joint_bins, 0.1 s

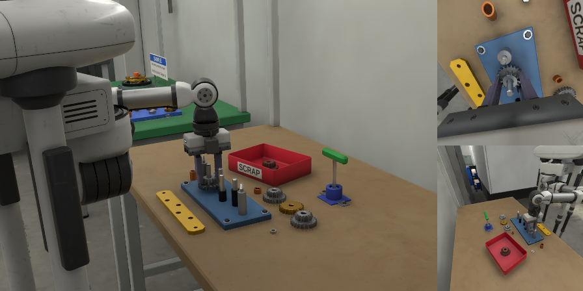R joints -86 96 85 119 83 92 75, 620 187 869, 0 0 -100, 95 -31 0, 38. Torso joints 557. Base. Camera -105 -815 1340, 58 76 -30, 79 -62 -5

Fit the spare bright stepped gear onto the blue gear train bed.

128 128 128 128 128 128 128 63 128 128 128 128
